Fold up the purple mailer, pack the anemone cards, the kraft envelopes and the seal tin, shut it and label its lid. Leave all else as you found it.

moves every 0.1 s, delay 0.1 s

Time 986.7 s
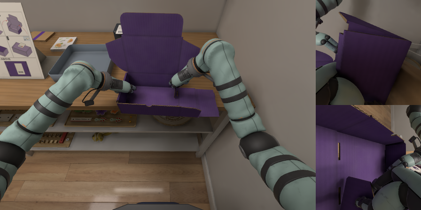C552 R519598350497584555407518468000t519535603i517544605m504536602e571595284 L469607349504584553400502503006t512476604i515459601m504455602e400590275 E500540

Lt503476491i501498500m500498500
Lt504465482i500508495m500503498
Lt506460478i500514492m500506497
Lt506459476i499515492m500508497
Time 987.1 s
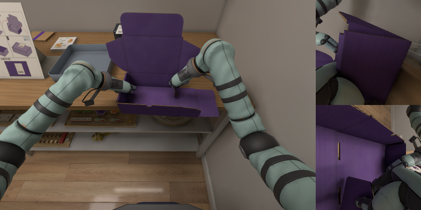C552 R520598350497584555407518468000t519535603i517544605m504536602e571595284 L469607349503584554400502503007t513475604i517457601m504454602e400590275 E500540

Li500513494m500505499
Lt506459476
hold
Lm501503498
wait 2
L502501500t506461479i501511494
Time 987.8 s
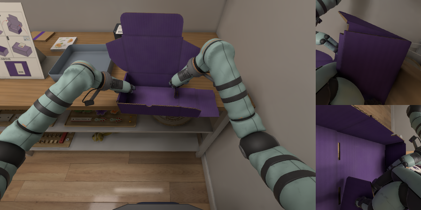C552 R520598350497584555407518468000t519535603i517544605m504536602e571595284 L469607349503585553400502503003t512474604i516459601m504457601e400590276 E500540

L502499500t504466483i501507496m500501499
L502501500t504469486i501505497m499500500
L502503499t503472488i501504498
L502506499t502474490i500503499m500500501
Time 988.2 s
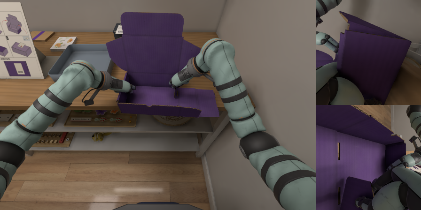C552 R520598350497584555407518468000t519535603i517544605m504536602e571595283 L469606349503584553400502503004t513474604i517458602m504456602e400590275 E500540

L502508499t502475490i500502499
L501509499t503476491i500503498m500499500
Lt503477491m500499500
Lt503478492i500503499
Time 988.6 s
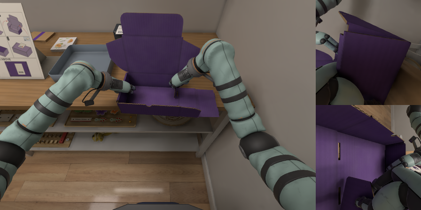C552 R519598350497584555407518468000t519535603i517544605m504536602e571595284 L469607349503585553400502503005t511474604i517458602m504455602e400590276 E500540

hold
Lt503479493i500502500m500499501
hold
Lt503480493i500501499
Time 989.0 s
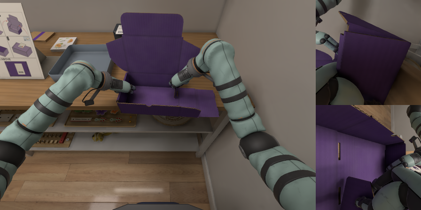C552 R519599350497584555407518468000t519535603i517544605m504536602e571595284 L469607349503585553400502503006t511475605i518457602m504455603e400590276 E500540

Lm500499500
L501507500t503481494
L501505500i500501500
Rt494531480i498474483m501492494 L501504500
L501503500
hold
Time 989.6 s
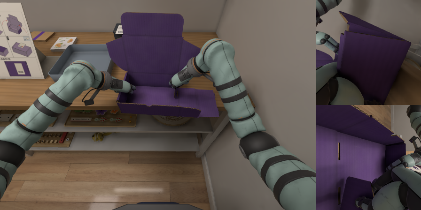C552 R520598350497584555407518468000t519535603i517544605m504536602e571595284 L469607349503585553400502503007t512475605i518456603m504454603e400590276 E500540

hold
B500505502
B500517507
L498504499t502482494 B501531513
B501540516
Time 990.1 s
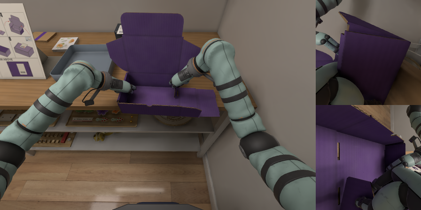C552 R519599350497584555407517468000t519534603i517544605m504536602e568595284 L468606349503585553400501503006t512474605i518456603m504453603e397590275 E500540

B500539515
B500528511
B500512505
hold
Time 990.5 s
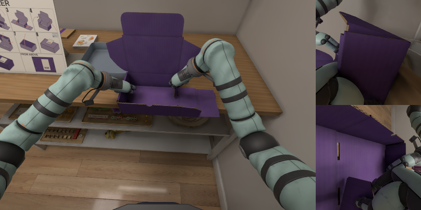C552 R521598350499584555407519469000t519534603i517544605m504535602e575595284 L470607349504585553400503503006t512474605i518456603m504453603e403590276 E500540

hold
hold
hold
hold
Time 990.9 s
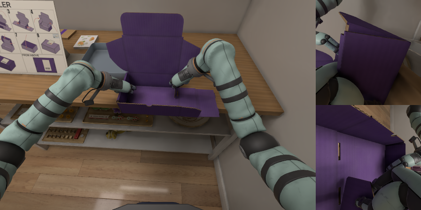C552 R519599350497584555407518468000t519534603i517544605m504536602e571595283 L468607349504585553400502504007t512474605i518456603m504453603e399590275 E500540

hold
R500499500500501500500t495531482i498475484m501493496 L500499500500500500500
R500499499499505502500t496516493i499487494m500497498 L499501500
R500499498498508503500t500499500i500499500m500500499 L500503499
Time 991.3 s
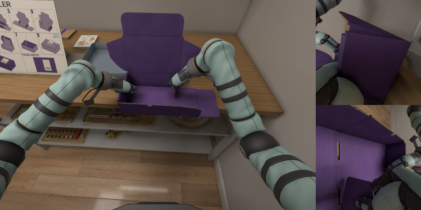C552 R520598350498584555407518469000t519534603i517544605m504536602e571595283 L469606349502585552400501502006t512473605i518456603m504453603e400589276 E500540

R501499497497511504500i500501500m500501500
R502500497497512504500t500499500i500501500m500501500
R502501498498512504500t499499499i500502499m500502499 L500503499
R502499497498510504500t499497499i500503499m500503499
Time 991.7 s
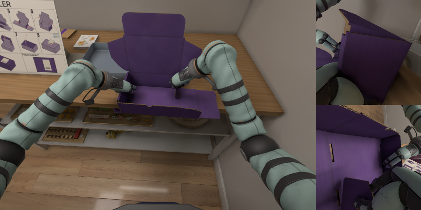C552 R520598349501586552403512481000t520532603i517545605m503538603e572597281 L469607349502585552400501502005t511472604i518455603m504453603e400589276 E500540

R501491494498506503500t496490500i500510500m500513500 Lt503485495
R500483490t494484501i500512501m500519501 Li499504498
R500478487499502501500t494488502m500517503e503494504 Li499505498m500502499
R502477486497503502500t497496501
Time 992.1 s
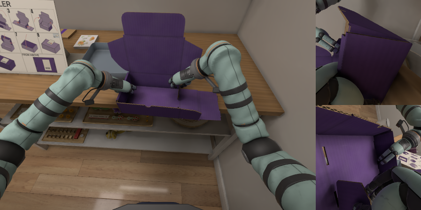C552 R521595346503587549400507493016t517523603i517554605m503549603e574597281 L469607348503585552400502503005t511471604i518454603m503452603e400589276 E500540

R504480487494506505500t498501501
R507485489492508508500
R508490491491510509500
R508493492491510509500t500501500
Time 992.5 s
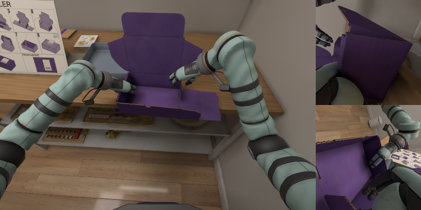C552 R523587340501591542400500502027t513519605i517558605m503559605e578595282 L469607349503585552400502503005t511471604i517454603m503452603e400589276 E500540

R508494492491510509500
R508494493490510509500
R508494493490510509500e506503495
R508495493491510509500
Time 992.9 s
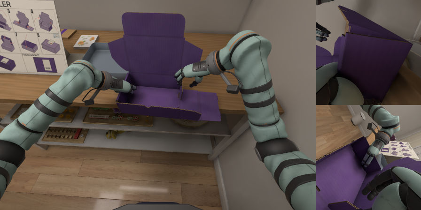C552 R526585337493595529403487518026t513520605i517558605m503559605e582595280 L469607349503585552400502503005t511471604i517454603m503452603e400589276 E500540

R507495492491510509500
R508495493491510509500
R508494493491510509500
R507495493492509508500
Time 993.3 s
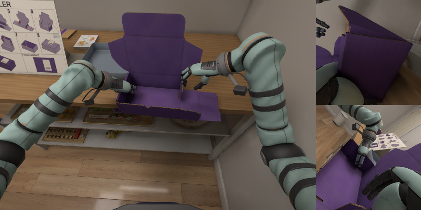C552 R529583333483597518409478536026t513520605i517558605m503559605e586597277 L469607349503585552400502503005t511471604i517454603m503452603e400589276 E500540

R504497496495505505500
hold
hold
R506502485502503502500t500504500i500497500m500497500e503512487
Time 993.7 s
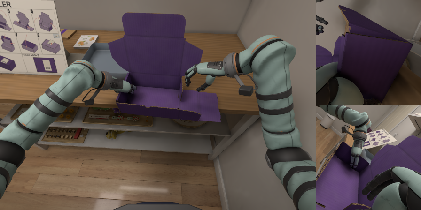C552 R531582332477596512415474545026t513520605i517558605m503559605e588597275 L469607349503585552400502503005t511471604i517454603m503452603e400589276 E500540

R512506470503506504500t500506500i500495500m500495500e508524470
R517509460504508506500i500495500m500495500e509530456
R519512455505509508500t500505500i500494500m500495500e507534445
R520515453505510508500t500505500i500494500m500495500e501535436
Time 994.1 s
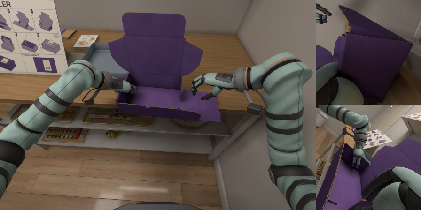C552 R534584323473595517419469549019t513524605i517555605m503556605e591606263 L469607348503585552400502503005t511471604i517454603m503452603e400589275 E500540

R518519456504509507500t500505500i500494500m500495500e491533432
R509530469503506505500t500505500i500494500m500495500e476529436
R499540484t500505500i500494500m500495500e465524448
R487533497500501501500t500505500i500494500m500495500
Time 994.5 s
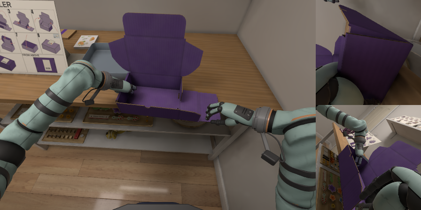C552 R542594304465589529432455557006t513530605i517547606m503549605e586620235 L469607349503585552400502503005t511471604i517454603m503452603e400589276 E500540

R478520508t500506500m500495500e476507492
R483509518503501503500t500505498i500495498m500498499e493501503
R493503525505501506500t502519492i499487495m501493497e505498507 Lt503488495i500506497
R500501529504498505500t501510497i500495498m500497499e508496517
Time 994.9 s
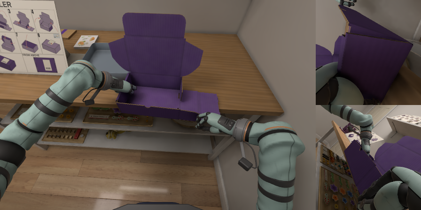C552 R535604307463587531434451557000t513534605i518542605m503544605e576625228 L469607349503585552400502503005t511471604i517454603m503452603e400589276 E500540

R501500530503494503500t501505499i499499500m500499501e507495527
R498500530502491501500t501503499e506493533 Lt503486496
R493500529501490500500t501503499i499500500e504491536 Li500504499
R487500526500489500500e499490535
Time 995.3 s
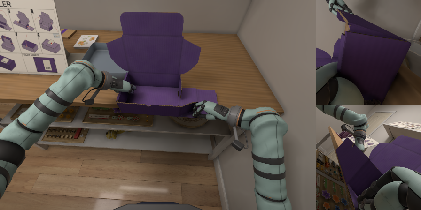C552 R535605318456584532433446551000t512535605i518541605m504542605e579622238 L469607349503585552400502503005t512473604i517456602m503453603e400589276 E500540

R482500523500489500500 Lt503485495
R477500517500488500500
R473500511500488500500t501508498i500497499m500499499
R474499504500489500500t502517494i499490496m500496498
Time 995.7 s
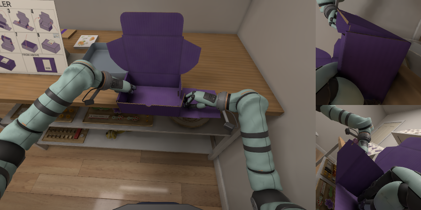C552 R527606330451584523424446536000t512535605i518542605m504542605e578618252 L469607349503585552400502503005t512472604i518455603m503453603e400589276 E500540

R476499499500489500500t503524489i498486493m500494496 Li499505498
R478499494501490500500t502506498i499498499m500499499e490497510 Lm500501500
R480499491501491500500t502499500i499502500m501500500e490499506
R482499488500492500500t505524487i497485492m502491495e493500504 Lt503487496
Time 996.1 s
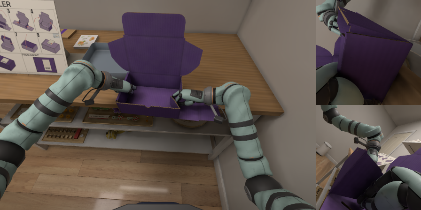C552 R516606330448584515419446523000t511539604i518540605m503542605e575615259 L469607349503585552400502503005t512472604i517455603m503453603e400589276 E500540

R485499487500493500500t507534479i497477487m501488493e495500502
R491499492500496500500t508538474i496474484m500486491
Rt507532478i497479487m498487492
Rt504519489i499489494m499492496
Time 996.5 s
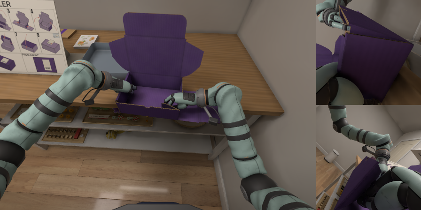C552 R510606325447584510417446515000t511542603i518538604m505542605e573615259 L469607348503585552400502503005t511471604i517455603m503452603e400589276 E500540

Rt503511494i500494498m500495498
Rt502506496i501497499m500497499
Rt502500499i502501500m501499500
Rt500496500i500504501m500501500
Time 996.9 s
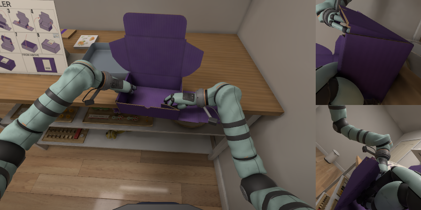C552 R510606326446584509417446515000t511541602i520538604m502542605e573615259 L469607348503585552400502503005t511471604i517455603m503452603e400589276 E500540

Rt500498500i500503501m500500501
Rt500500499i500501501m500499500
R500498500t500501500
R505496504500503500500
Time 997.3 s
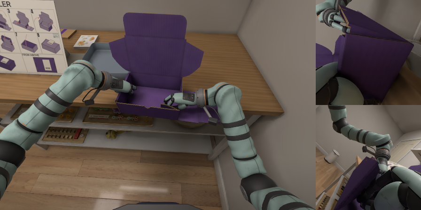C552 R510606325446584509417446515000t511539602i520541605m502543606e573615259 L469607348503585552400502503005t511471604i517455603m503452603e400589276 E500540

R512493509500506500500
R517493510500508500500
R520494510500509500500t501500499
R522496506500510500500i501501500
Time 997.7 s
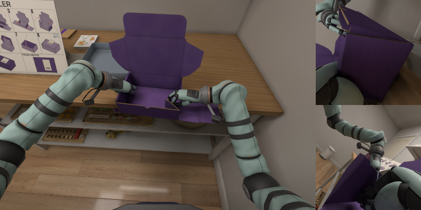C552 R515604329447584513419446521000t510539602i520540605m502543606e575615260 L469607348504585552400502503005t511471604i517454603m503452604e400589276 E500540

R523497502500511500500e506504488 Lt503488496i500506497m500503499
R522498498500511500500e505506486
R519499497500509500500t500501500e505505487
R511500497500505500500
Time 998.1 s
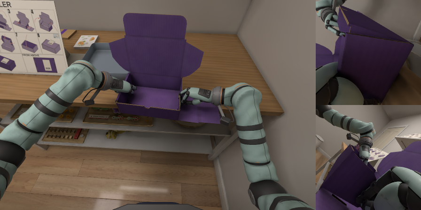C552 R525603331450584522423445534000t511538602i520538604m502542606e578616255 L469607349503585552400502503005t511471604i518455603m503452603e400589276 E500540

hold
Rm501499499
hold
R501498499500500499500i501503501 Lt504485495i499508497m500504498
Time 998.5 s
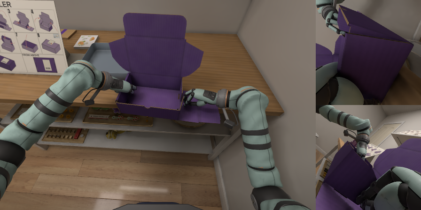C552 R528604330451584524425445537000t510538602i520538604m502542606e579617253 L469607349503585552400502503005t511471604i518455603m503452603e400589276 E500540

R506493497499501498500t500496501i502506502m500503500 L500502499501499500500t505475489i499514493m501507496
R511488495499502498500t500486501i502514503m499511501 L500502499501497500500t505472487i499516492m501508496
R513486493499503497500t500480501i502518502m499515500 L500502500501497499500t506471486i499517491m501509496
R512487493499503497500i500517501m500513500 L500502499502497499500
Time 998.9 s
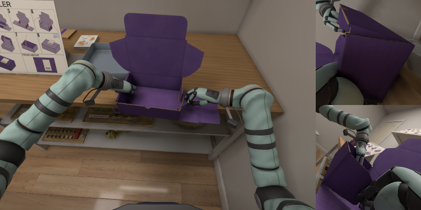C552 R530601329453585524424447539000t510534603i521543606m503546606e582616253 L469607348502585552400502501004t511470604i517455603m504453603e400589276 E500540

R508492496t501491500i499512499 L500502499502497500500
Ri498506499m501503500 L500502499501497500500m500510495
R500499499499500500500t501499501 L500502499501497500500
Rt501500501i498500500 L500502499501496501500
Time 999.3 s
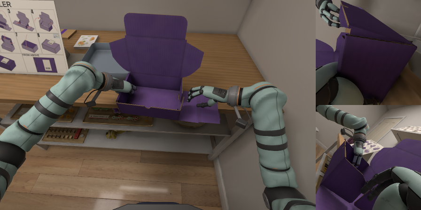C552 R534598327456586524424450542028t511519603i520560606m503559606e586615252 L469607349501585552400503497003t511470604i518456603m505453603e400590275 E500540

Ri499499500
Ri499499499
hold
Rt501501500i499500499
Ri499500500 L501503500t505478491i498513494m499508496
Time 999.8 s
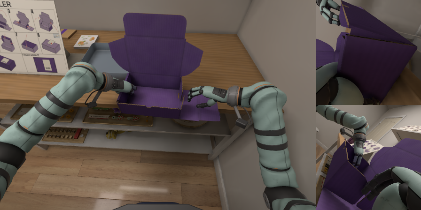C552 R534598327456587524424450542027t512519604i518559605m503559606e587615253 L469607348499585552400503494003t511470604i518456603m505453603e400590275 E500540

L501505500t502492498i499504498m499503499
L501506500t500501500i499499500m500499500
L500507500t500501500i500498500
Lt500501500i500498500m501498500
Lt501502500i500498500m501498500
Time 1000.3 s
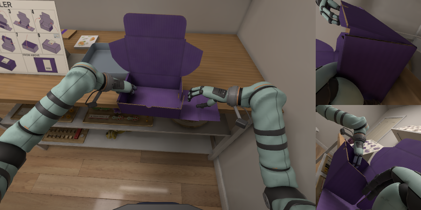C552 R534598327456587524424450542027t513519604i518559605m503559606e587615253 L469607349499585552400503494007t511472604i519454603m505451603e400590275 E500540

L500505500t501506500i500494501m501494501
L500503500t502507500i500490502m499492501
L500500500i499492502m498495501
L501497500t502503500i499496501
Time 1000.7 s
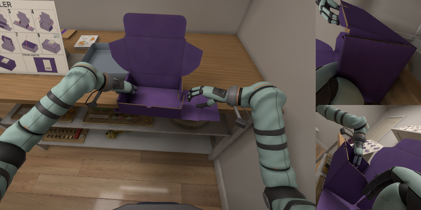C552 R534598327456587524424450542027t513519604i518559605m503559606e587615253 L469607349499586551400502494018t511477604i519448604m506446604e400590275 E500540

L501494500
L500487499
R501497499 L500479497
R505488500500503499500 L499468496t500498500
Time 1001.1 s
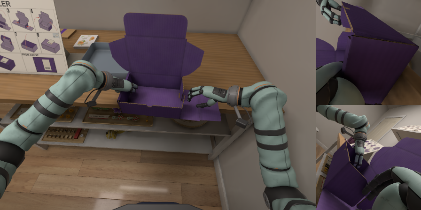C552 R534598327456587524424450542027t513520604i518559605m503559606e587614252 L469605348498585553400502494024t513480604i518444605m504444605e400589275 E500540

R509480502499506498500e507492510 L499460495500500499500
R512476503499506498500e509489512 L502462494497497498500t499498500
R512475503499507498500e512487513 L504469494494494497500
R511474504498507498500e513485514 L505478496491492495500
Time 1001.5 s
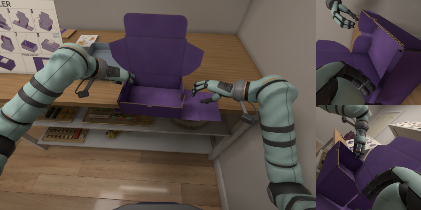C552 R538591328460588525426452547027t513520604i518559605m503559606e590611256 L469590347499586551400503492022t513479604i518444605m504444605e398580279 E500540

R510474505498508498500 L507487497489490493500
R505476509499509498500 L509492497489489493500
R499478513499510498500 L510494496489488494500
R493481516499510499500 L511495497489488495500
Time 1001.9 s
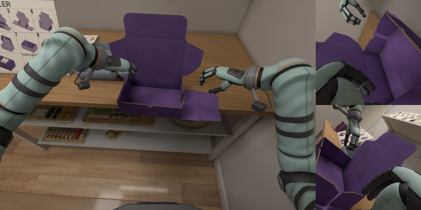C552 R542581331466590528431456558027t513520604i518559605m503559606e595604262 L472584345500593538403509476022t512478604i518444605m504444605e399575283 E500540

R491485515500509499500 L513497498489488495500
R494491509500506499500 L515498498490487496500
L517500497490486497500e514498510
L519502497490486498500
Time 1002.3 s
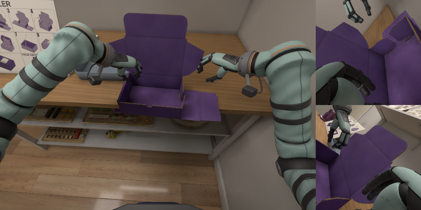C552 R539575337471591530438458567027t513520604i518559605m503559606e594599269 L478583343501598521411510456022t512478604i518444605m504444605e402571287 E500540

R500499498 L520505498490486499500
L521512499491487499500
L520520500491488499500
L515532502494491499500
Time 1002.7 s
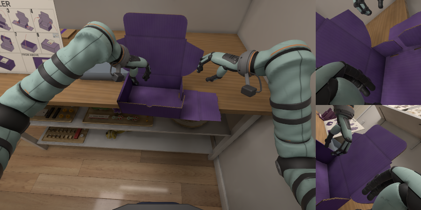C552 R539575337471591531438458567027t513520604i518559605m503559606e594599270 L487586343500600506422504437022t512478604i518444605m504444605e409570291 E500540

L509540503497495500500
L504538502
L501531501
L500521500
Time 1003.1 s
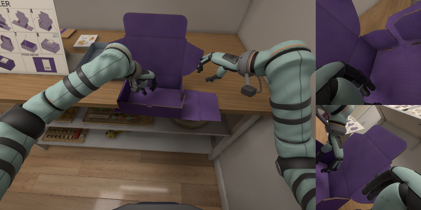C553 R539575337471591531438458567027t513520604i518559605m503559606e594599269 L491602344500600499428499430022t512478604i518444605m504444605e415577291 E500540

L500514499
L500506499
hold
Lt501500500i500499500
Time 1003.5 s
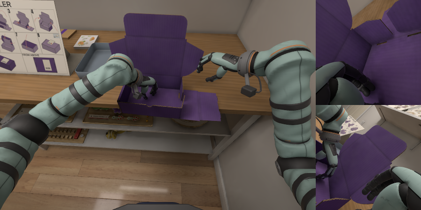C552 R539575338471591531438458567027t513520604i518559605m503559606e594599270 L492608345500600500428500430022t512478604i518444605m504444605e415581290 E500540

hold
Li500499501
Lt501499500
R498499506t500494501i500506500m500506500e492502504 Lt502491498i500504499m500502499
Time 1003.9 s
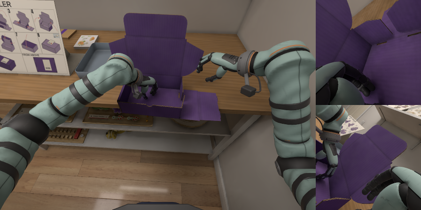C552 R539575338471591531438458567027t513520604i518559605m503559606e594599270 L492608345500600500428500430022t512479604i518444605m504444605e415581290 E500540

R495501516t500489501i500511500m500511500 Lt502483496i500509498m500505499
R495503522500499500500t500484500i500516500m500516499 Lt502482495i500509497
R498502523t500485500i500514500m500514500 Lt501490497i500508498
R500500521 Lt499512503i500495501m500496501
